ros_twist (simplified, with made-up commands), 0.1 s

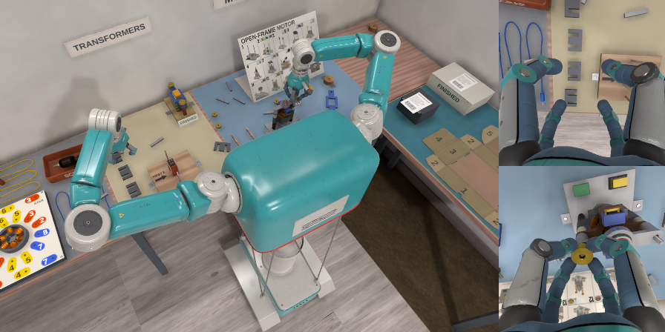R 368 -225 153, 0 1 -100, 79 61 0, 22, tips 0 -16 124, 16 0 124, 0 19 124, -19 0 124. L 374 461 230, 32 3 -95, 73 -64 22, 60, tips 0 37 123, 37 0 123, 0 -37 123, -37 0 123. Base. Camera -385 391 1128, 47 -26 -84, -47 -88 1

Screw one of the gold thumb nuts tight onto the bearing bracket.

right_twist: {linear: {x: -0.003, y: -0.002, z: 0.001}, angular: {x: -0.03, y: -0.01, z: -2.20}}
right_gripper: {position: 0.014}
right_thumb: {thumb_x: 0.000, thumb_y: 0.056, thumb_z: -0.018}
right_index: {index_x: -0.006, index_y: 0.000, index_z: -0.026}
right_middle: {middle_x: 0.000, middle_y: -0.079, middle_z: -0.021}
right_ring: {ring_x: 0.048, ring_y: 0.000, ring_z: -0.020}
left_twist: {linear: {x: 0.000, y: 0.000, z: 0.000}, angular: {x: 0.00, y: 0.00, z: 0.00}}
left_gripper: {position: 0.060}
left_thumb: {thumb_x: 0.000, thumb_y: 0.000, thumb_z: 0.000}
left_index: {index_x: 0.000, index_y: 0.000, index_z: 0.000}
left_middle: {middle_x: 0.000, middle_y: 0.000, middle_z: 0.000}
left_ring: {ring_x: 0.000, ring_y: 0.000, ring_z: 0.000}
cmd_vel: {linear: {x: 0.000, y: 0.000}, angular: {z: 0.00}}
